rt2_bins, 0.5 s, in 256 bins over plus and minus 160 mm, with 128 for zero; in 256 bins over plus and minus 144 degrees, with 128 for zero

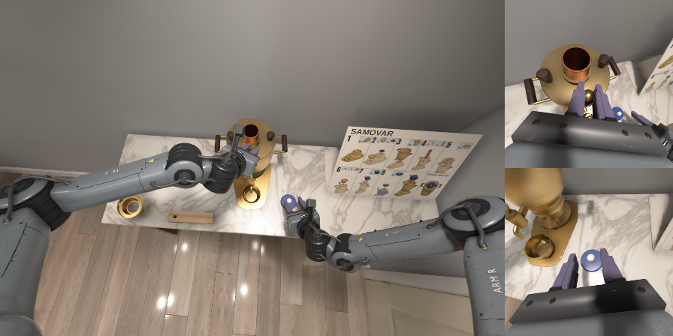R 413 -127 86, 70 23 -67, 31 -95 0, 42. L 521 32 270, 64 -29 -71, -40 -91 0, 19. Base. Head 5 69. Camera 216 4 916, 36 3 -93, 8 -100 0

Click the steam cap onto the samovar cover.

0 128 128 128 128 128 128 141 129 130 115 128 128 128 255 128 128 128 128 128
